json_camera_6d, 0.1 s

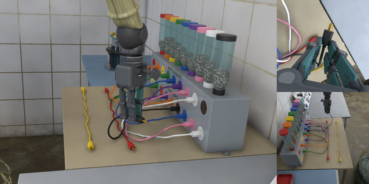R -21 62 968, -1 96 29, -59 22 -77, 17. Base. Camera 503, 5 -95 -32
{"arm": {"position": [-0.021, 0.062, 0.968], "rotation": [0.804, 0.181, -0.566, -0.594, 0.222, -0.773], "gripper": 0.017}, "base": [0.000, 0.000, 0.000]}

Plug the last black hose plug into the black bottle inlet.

{"arm": {"position": [-0.007, 0.056, 0.976], "rotation": [0.887, 0.143, -0.439, -0.461, 0.256, -0.849], "gripper": 0.008}, "base": [0.000, 0.000, 0.000]}
